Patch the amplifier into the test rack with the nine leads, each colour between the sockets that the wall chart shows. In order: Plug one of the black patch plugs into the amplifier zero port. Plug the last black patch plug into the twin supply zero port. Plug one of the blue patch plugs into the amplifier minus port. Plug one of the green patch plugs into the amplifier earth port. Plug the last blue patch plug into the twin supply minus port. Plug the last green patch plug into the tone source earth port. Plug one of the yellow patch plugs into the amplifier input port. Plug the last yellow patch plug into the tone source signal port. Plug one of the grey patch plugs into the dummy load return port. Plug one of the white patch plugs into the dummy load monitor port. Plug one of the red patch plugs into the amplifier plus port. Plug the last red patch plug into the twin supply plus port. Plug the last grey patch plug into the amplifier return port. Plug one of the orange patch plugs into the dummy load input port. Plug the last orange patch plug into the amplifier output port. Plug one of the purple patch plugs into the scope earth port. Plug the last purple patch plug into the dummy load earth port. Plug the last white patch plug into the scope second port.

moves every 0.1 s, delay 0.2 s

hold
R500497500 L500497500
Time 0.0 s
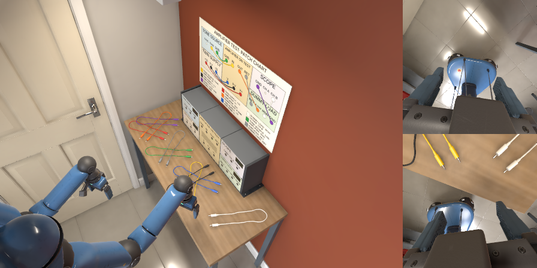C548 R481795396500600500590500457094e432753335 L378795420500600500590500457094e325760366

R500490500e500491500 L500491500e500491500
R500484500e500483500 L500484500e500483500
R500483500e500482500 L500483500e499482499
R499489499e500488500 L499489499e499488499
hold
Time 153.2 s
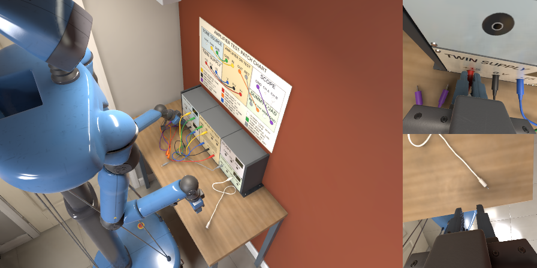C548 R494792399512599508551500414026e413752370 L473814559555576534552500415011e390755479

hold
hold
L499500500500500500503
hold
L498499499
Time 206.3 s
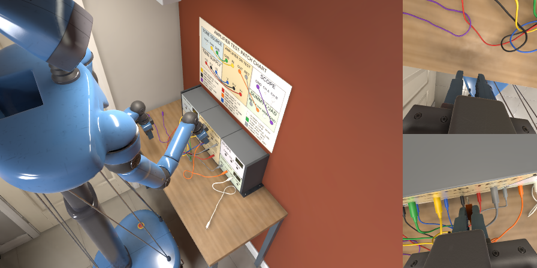C548 R506785494534592520552500415011e453748412 L426793511511599507553500415026e363752452

R510499506
R512499507
R515499509
R516500510
R517500510502501497500
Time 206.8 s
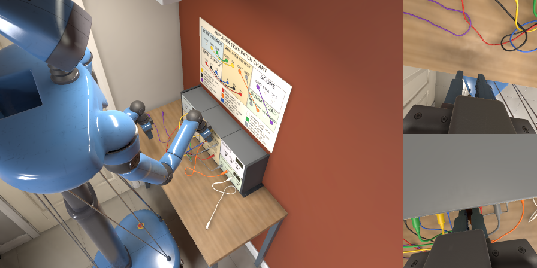C548 R510785497533592520552500415011e457746415 L426792510512599507553500415026e363752452

R515500509
R507500504
R501500500
R500500499
hold
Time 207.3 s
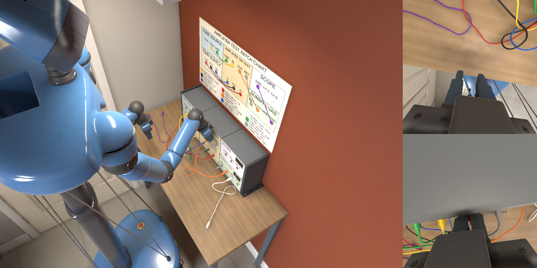C548 R511785497532593519552500414011e457745417 L425792510512599507553500415026e363752452

R501499500
hold
R501499500500500500512 L500500501500499500504
L499501509501495499500
R500499500501500499515 L497502518501490499500
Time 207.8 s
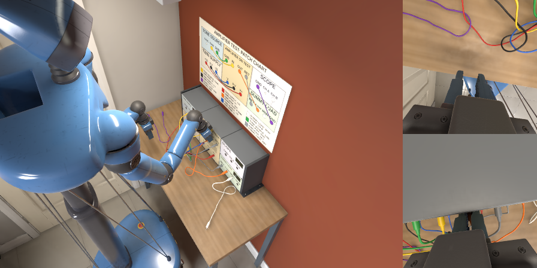C548 R511785497534592520552500414011e456746415 L426792511511599507553500415026e364752452

L495504528502484498500
R499498499500500500500 L493505535503479497500
R496490497 L492506540503476497500
R492480494 L492506542503475498500
R488472484 L491506542504475498500
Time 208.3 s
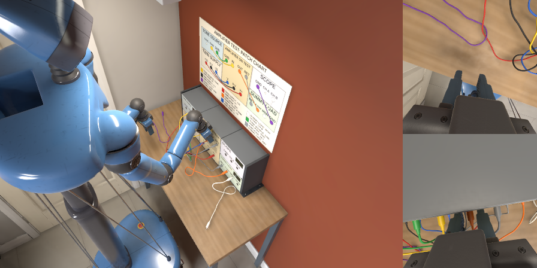C548 R511784497534592521552500414026e456746415 L424794520512599511568500427030e369753453

R486470471499500501500 L491505542504475498500
R487485457498500503500 L491505541504475499500
R491503447497501504500 L491505541505475500500
R494512443497501504500 L491505541505475500500
R495514442497500504500 L491505541505475500500
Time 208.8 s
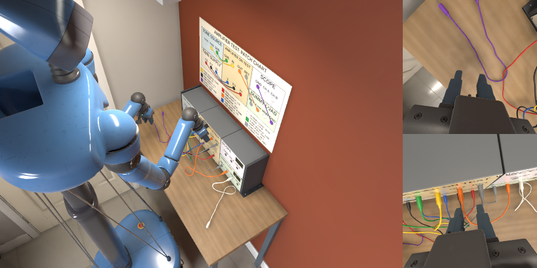C548 R504772485532593520552501415026e453750408 L419798546508597523596500470030e378755463

R494515443497500504500 L490506541505475500500
R493515443497500504500 L490506541505475500500
R494514443497500504500 L489505540504475501500
R494514443497501504500 L490506539504476501500
R494514444497501504500 L491514535504479502500
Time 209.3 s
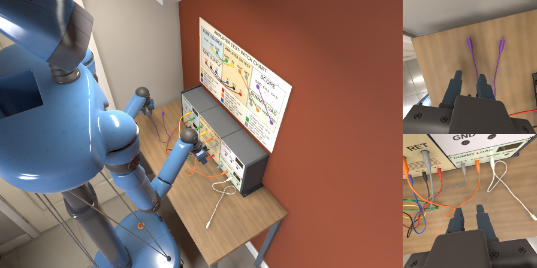C548 R501779454525596516552500414026e443755385 L414801569494594532598500518030e385755477

R494514444497500504500 L493522528503483502500
R494513444497500504500 L496524516502489501500
R494513444497500503500 L498522506
R494513446497500503500 L500514500
R495512451497500503500 L500504499
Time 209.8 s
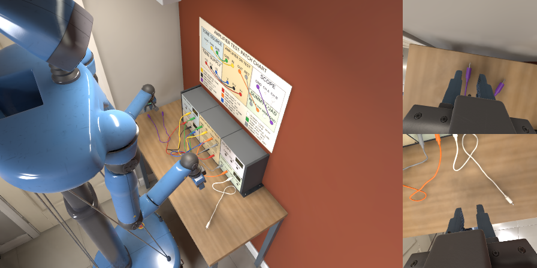C548 R497787423517598511551501414026e427755370 L410810586480592533586500552030e391753492

R496509462498500502500
R498506475498501502500
R499503488
R501501496499500500500
hold
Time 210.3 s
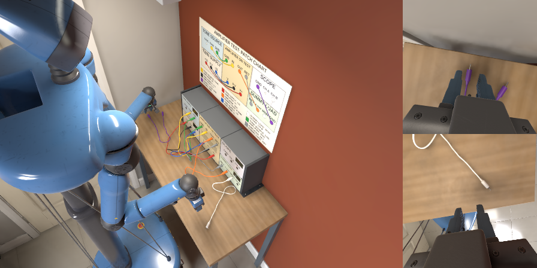C548 R494792400512599508551501414026e414752369 L410813586480592533585500552030e391753493

R500500500
L500501499500500500494
L500508499
L500516499500499500500
L501520499
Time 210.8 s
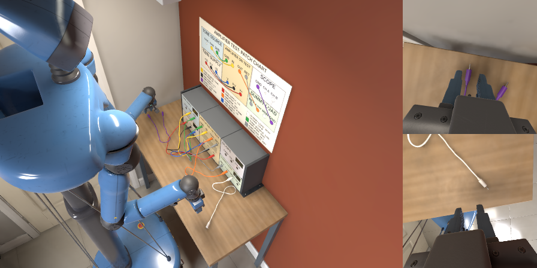C548 R494793399512599507551500414026e413752370 L410814586480592533586500552030e391753493

L501521499
L500518500
L500513500
L500507500
hold
